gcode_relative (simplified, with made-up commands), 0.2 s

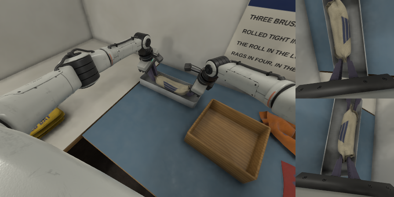R 680 37 28, 37 22 -90, 93 -15 34, 18. L 716 259 26, 32 -13 -94, -93 15 -34, 18. Base. Head 25 48. Camera 141 33 521, 61 28 -74, 42 -91 0

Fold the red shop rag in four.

T1 G91 G1 X-1.7 Y-6.5 Z1.8 A0.0 B0.0 C0.0 S21.1
T2 G91 G1 X0.1 Y5.7 Z1.5 A0.0 B0.0 C0.0 S20.8
